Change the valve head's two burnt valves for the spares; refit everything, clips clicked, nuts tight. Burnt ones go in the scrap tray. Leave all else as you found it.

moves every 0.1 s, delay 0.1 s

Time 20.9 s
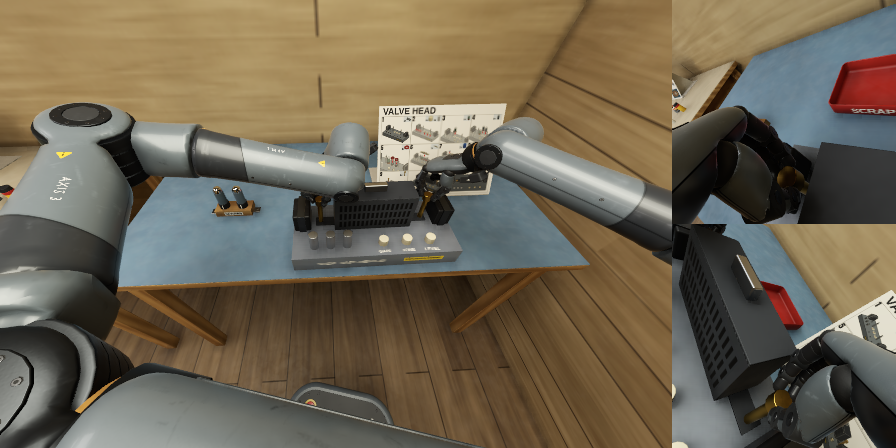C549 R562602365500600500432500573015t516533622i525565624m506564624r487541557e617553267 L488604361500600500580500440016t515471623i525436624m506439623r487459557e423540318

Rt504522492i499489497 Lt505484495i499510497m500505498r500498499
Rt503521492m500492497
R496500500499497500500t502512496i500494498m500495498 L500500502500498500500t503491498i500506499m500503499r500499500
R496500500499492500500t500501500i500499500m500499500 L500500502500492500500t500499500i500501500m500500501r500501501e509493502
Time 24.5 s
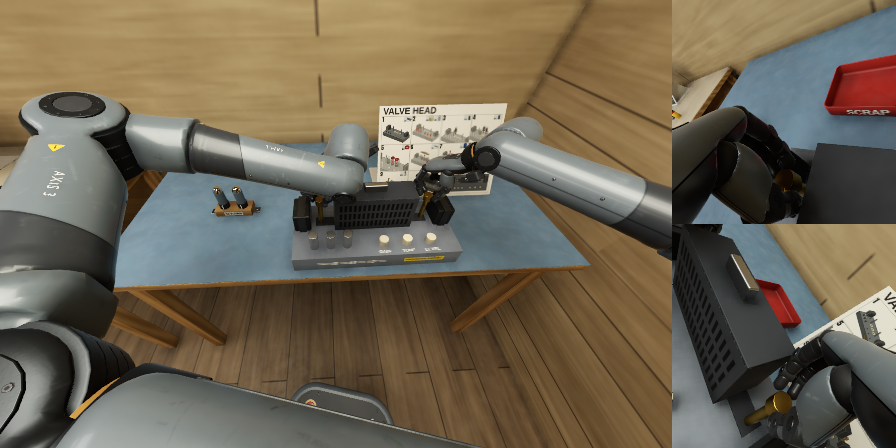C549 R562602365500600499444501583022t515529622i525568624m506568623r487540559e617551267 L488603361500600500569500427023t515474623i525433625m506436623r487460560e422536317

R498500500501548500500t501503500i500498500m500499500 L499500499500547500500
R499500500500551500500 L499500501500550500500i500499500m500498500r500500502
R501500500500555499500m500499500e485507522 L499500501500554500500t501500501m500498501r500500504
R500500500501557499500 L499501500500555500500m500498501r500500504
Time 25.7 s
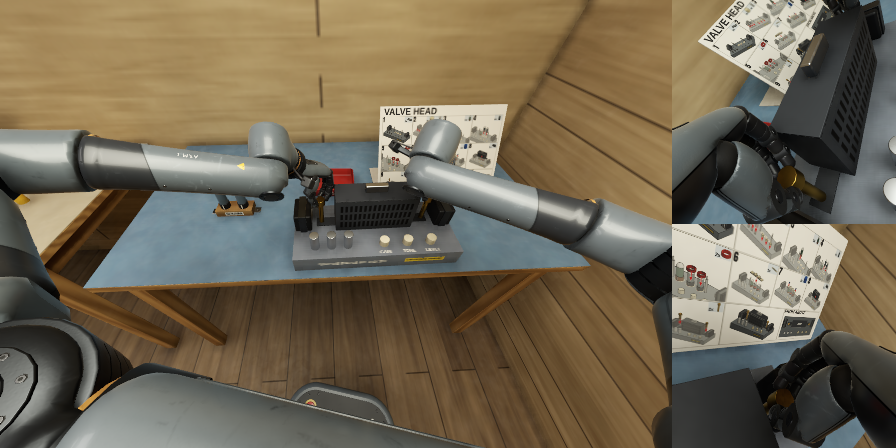C549 R562603365499600499563501577015t517535622i525566624m506567624r487541560e609558278 L488604361499600499450499413015t516470623i525436624m506439623r487460565e398534300

R503499500501446500500r500501497 L502499501500445499500t505469487m500511495r500500497
R502499501500445500500 L501499501500443499500t505472489i499515495m500510496r500500497
R501499501500445500500e515488478 L501499501500444500500t505476491i499512496m500508496r500500497e540506530
R501499501501447500500e509481488 L501499502500446500500t505482495i499509498m500505498r500500497
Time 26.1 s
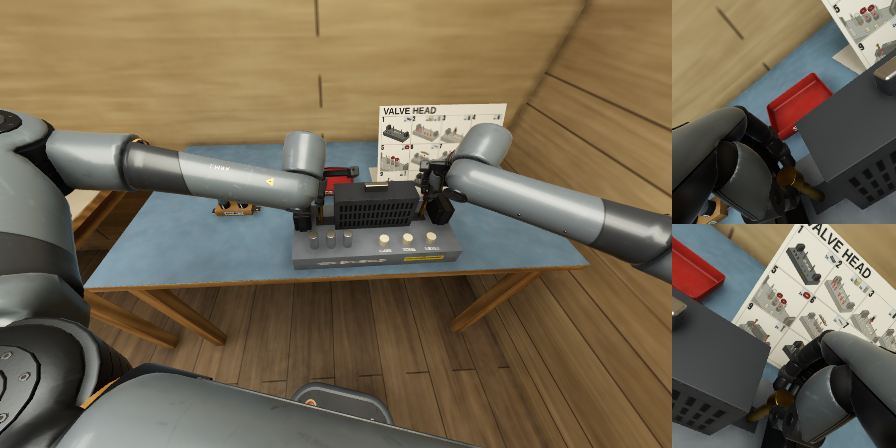C549 R562602365500600498498502600015t517535622i525566624m506567624r487542557e616554269 L488603361500600499518499402015t515469623i525436624m506439623r487460562e405537307

R500499502501450501500t504528487i499484495m500485494r500501499 L501499502500450500500t504486496i499507498m500503499
R500500502500455500500 L501500502500454500500t505488497i500506498m500502499r500499497e539506519
R498499502500470500500 L501500501500468500500t504490498i500505499m500501500
R497499502500487501500t504527488i499486495m500486494
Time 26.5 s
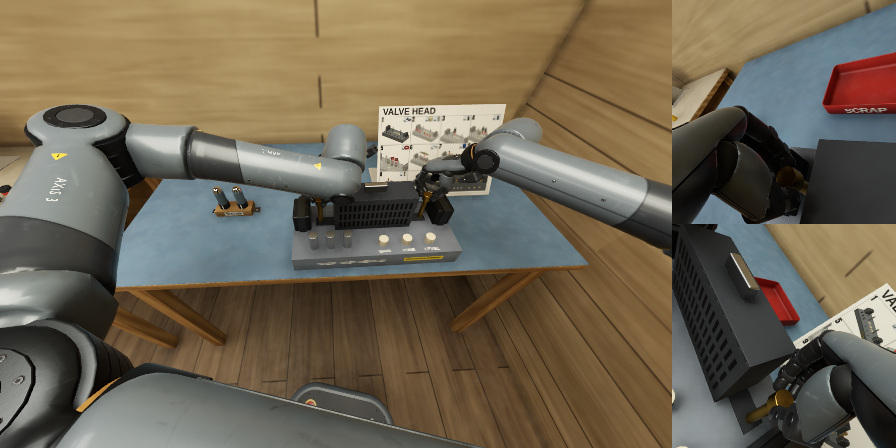C549 R562603365501600500433501574015t516534622i525565624m506566624r486543556e617549268 L488604361500600499579500438017t515470623i525436625m506438623r487459558e422540318

Rt504526489i499487496m500487495 Lt504487497i499507498m500504499r500499499
Rt504525489i499488496m500488495 Lt504489497
Rt503522492i499490497m500490496 L500500502500499500500t503491498i500506499m500503499
R497499501500495500500t501510497i500496499m500496498 L500500502500495500500t501496499i500502499m500501499e506494501
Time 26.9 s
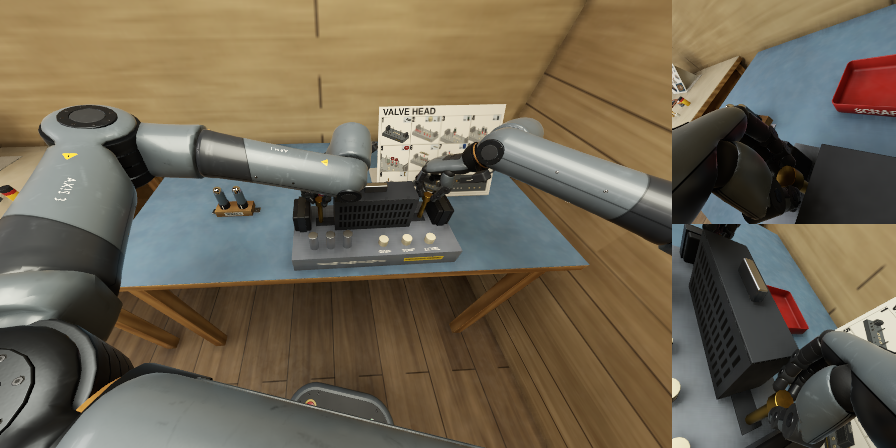C549 R562602365500600499431500572015t516534622i525565624m506566624r486543556e617550268 L488604361500600499580500440016t516470623i525436625m506439624r487458557e423540318

R497499501500490500500t500500499i500501500m500501500 L500500502500489500500t499500500i500499500m500499500r500501500e510490502
R497500501500491500500t500499500 L500500502500490500500t500501500i500498500m500498500
R498500501500497500500i500502500m500502500 L500500501500497500500t501501500i500498500m500498500
R500500501500515499500t500501500i500502500m500502500 L499500501501514500500t501502500i500497500m500498500
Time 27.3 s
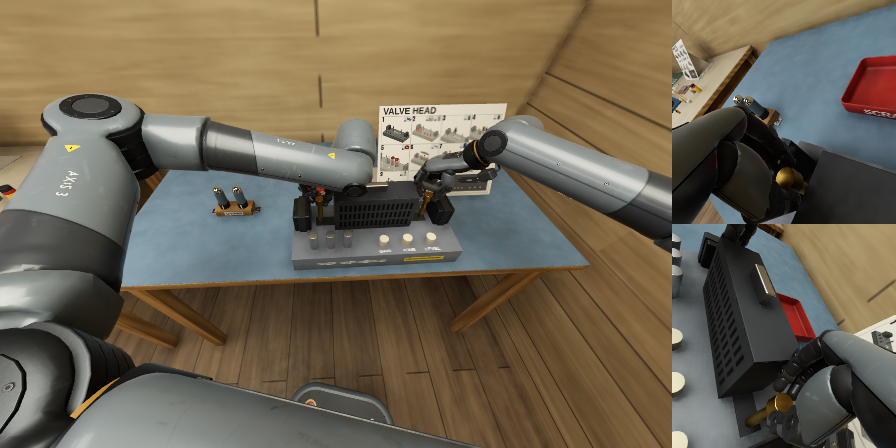C549 R562602365500600500424500565020t516529623i525565624m506567624r486543556e616550269 L488603361500600499586500449020t514472624i525434625m506437624r487459557e426537318

R500501501500533499500m500501500 L499500501501532500500t501503500i500497500m500497500e477492490
R499501500500543500500t500503499i500499500m500499500 L499500500500542500500m500497500
R498500499500546500500i500499500 L499499499500546500500m500498500
R499500500501548500500t501503499 L499500500501548500500r500500504
